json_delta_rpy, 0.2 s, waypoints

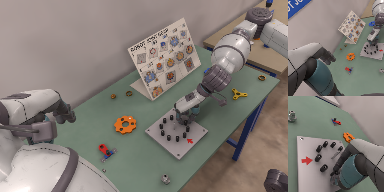R 618 64 39, 0 -1 -100, 81 59 0, 3, tips 21 41 153, 24 74 155, 9 55 79. L 669 560 479, 0 0 -100, -61 79 0, 119, tips 21 14 152, 30 -130 154, 6 -130 154. Base. Camera 380 644 820, 45 -56 -70, -83 -55 -9

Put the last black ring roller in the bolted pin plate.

{"right": {"position": {"x": -0.1, "y": 0.3, "z": -0.3}, "rotation": {"roll": 0.0, "pitch": 0.0, "yaw": -0.5}, "grip": 0.05, "thumb": {"thumb_x": 0.0, "thumb_y": -3.8, "thumb_z": 0.0}, "index": {"index_x": -1.1, "index_y": 3.8, "index_z": -0.1}, "middle": {"middle_x": -0.1, "middle_y": -0.9, "middle_z": 0.3}}, "left": {"position": {"x": 0.4, "y": -0.3, "z": 0.0}, "rotation": {"roll": -0.3, "pitch": 0.2, "yaw": 0.3}}, "base": {"forward": -0.1, "left": -0.1, "turn_left": 0.0}}
